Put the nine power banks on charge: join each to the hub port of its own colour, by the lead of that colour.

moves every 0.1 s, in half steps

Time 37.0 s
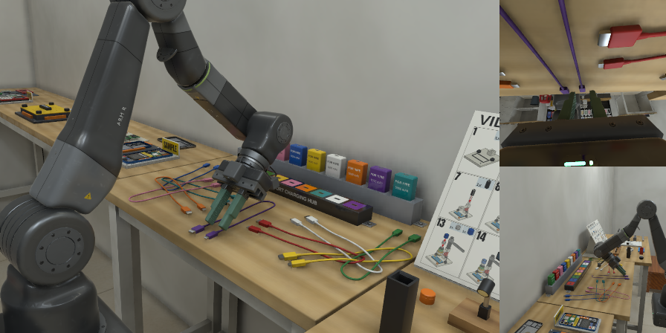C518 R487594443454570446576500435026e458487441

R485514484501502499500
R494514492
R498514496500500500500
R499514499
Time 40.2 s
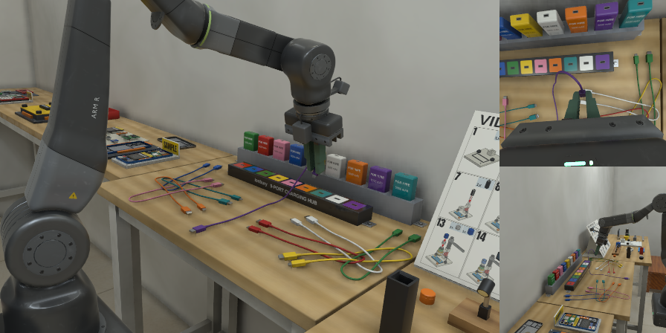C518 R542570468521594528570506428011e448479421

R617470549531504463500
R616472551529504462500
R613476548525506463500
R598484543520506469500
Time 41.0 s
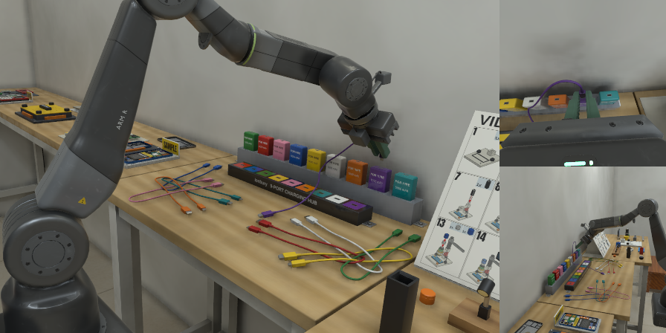C518 R579565484552571547567500426011e466486429

R504508504
R497504500
R496504499
hold
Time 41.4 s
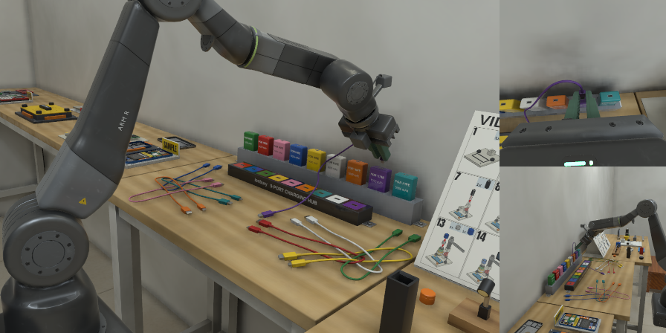C518 R579566484552571547567500426011e467487429

hold
hold
R497506500
R497514500
R497514500
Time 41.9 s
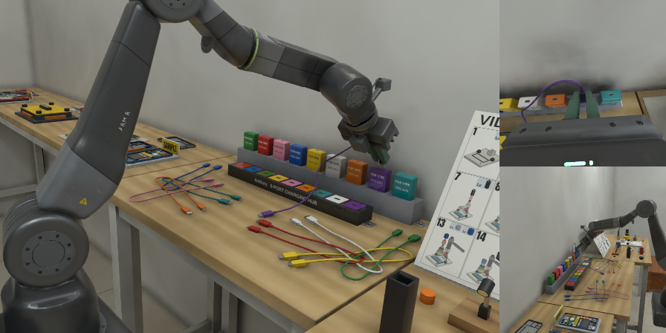C518 R579569484552571547567500426011e467487430

R497510500
R499510499
R499512499
R499514499
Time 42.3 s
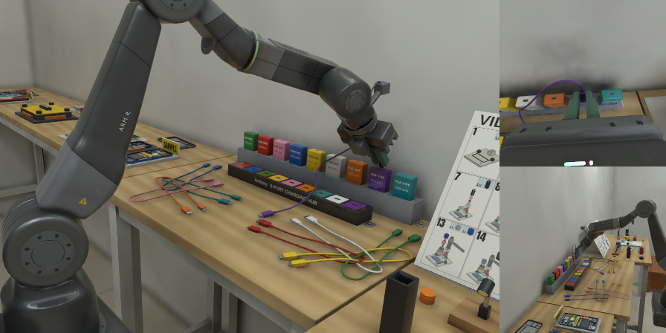C518 R579570484553570548567500426011e468488430

R500518500
R500522500
R500526500
R499522499
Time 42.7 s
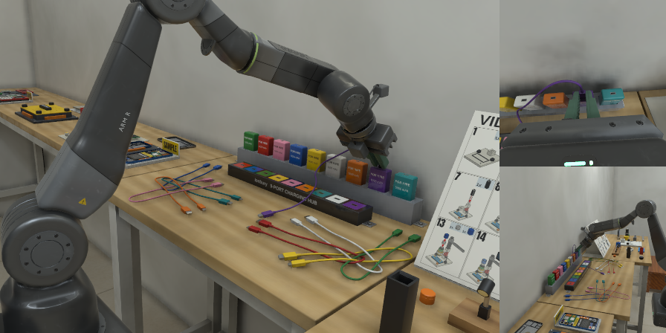C518 R579571484553569548567500426011e468488430

hold
R500514500
R500506500
R500504500
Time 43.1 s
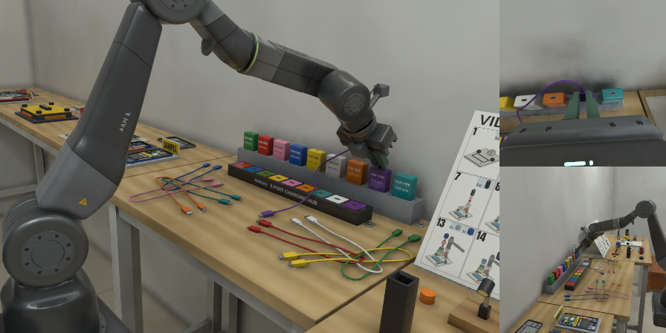C518 R579571484553570548567500426011e468488430

hold
R499504499
hold
R499498499500500500500
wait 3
R499498499500500500519
hold
hold
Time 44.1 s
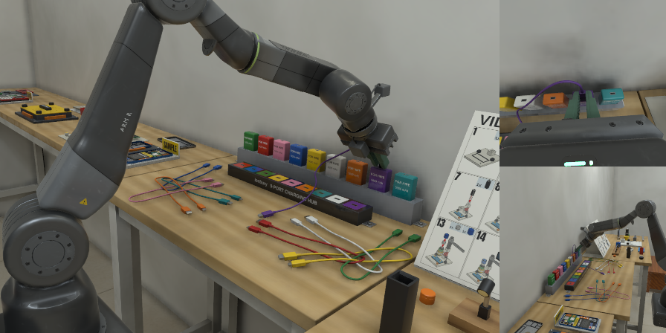C518 R579571484552571548567500426011e468488430

hold
hold
hold
hold
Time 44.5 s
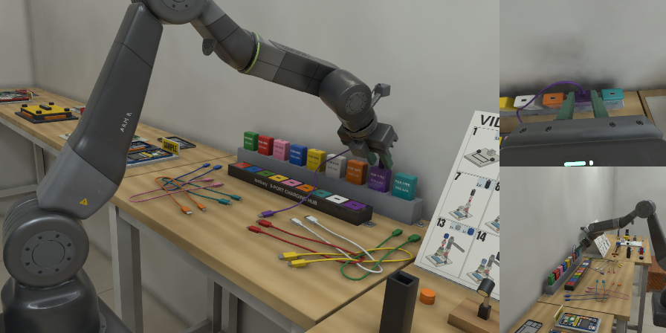C518 R579571484552571548567500426030e468488430

R493496496
R487490491
R479476481
R472464475
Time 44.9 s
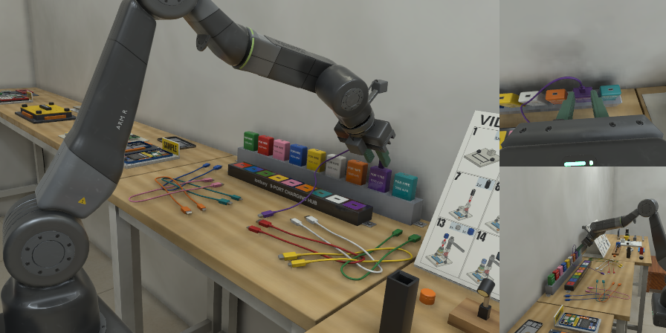C518 R576568481552571548567500426030e466486428

R464452468
R459448465
R450460469498502511500
R439482478496502526500
